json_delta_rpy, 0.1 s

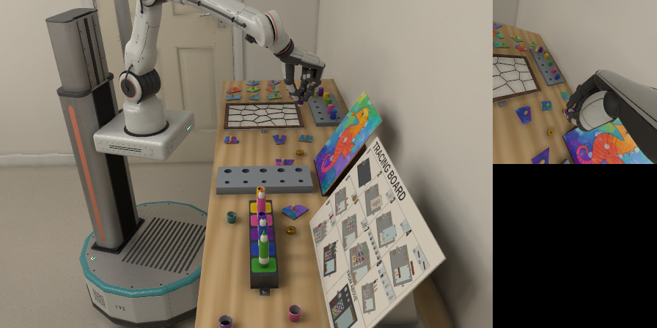R 649 -1 209, 6 6 -100, 60 79 9, 5, tips 21 51 176, 34 78 178, 8 77 178, -14 61 80, -31 60 72. Base. Camera 869 -1342 766, -25 82 -52, 96 28 -2

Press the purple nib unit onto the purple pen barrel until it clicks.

{"arm": {"position": {"x": 0.6, "y": -27.7, "z": 0.6}, "rotation": {"roll": 0.3, "pitch": -0.4, "yaw": -4.0}, "grip": 0.00}}
